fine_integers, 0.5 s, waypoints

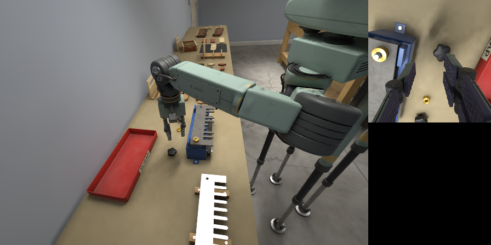R 677 -100 137, 1 0 -100, 96 -27 1, 38. Base. Camera 776 344 565, -22 -73 -65, -93 36 -8
67653,-10014,13714,25017,18888,57,3817,0,0,0

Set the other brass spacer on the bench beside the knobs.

61090,-6600,14516,25398,18540,-68,3818,-1,-1,-1
